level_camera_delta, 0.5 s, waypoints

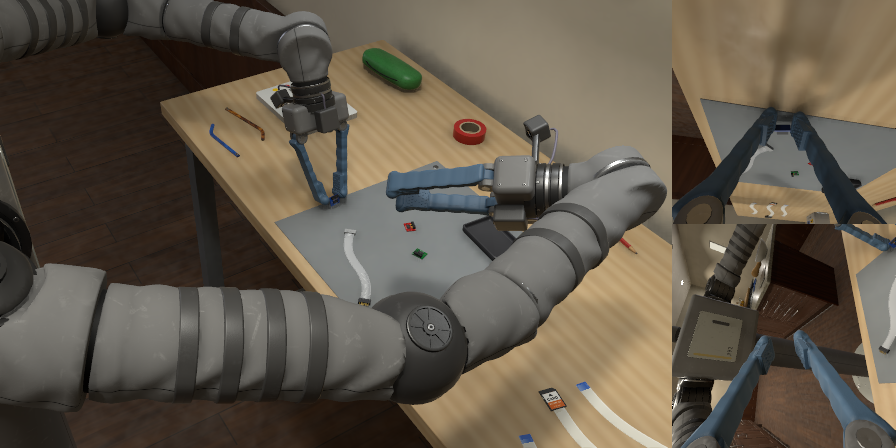R 98 569 719, -92 26 28, 36 84 40, 26. L 10 778 977, 19 94 -30, 84 0 54, 18. Camera 799, 2 66 75, 100 -3 0

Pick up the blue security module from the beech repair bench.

R500500500 L500507500504500502512
